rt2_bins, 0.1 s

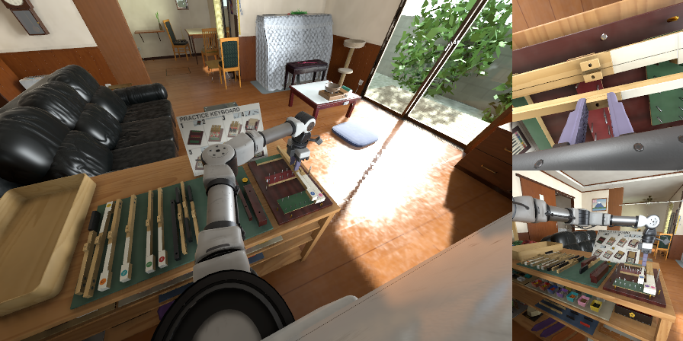R 711 -405 109, 0 0 -100, -100 2 0, 28. Base. Camera 245 -30 667, 65 -25 -72, -37 -93 0

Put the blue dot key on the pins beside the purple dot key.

0 128 128 127 128 128 129 255 128 128 128
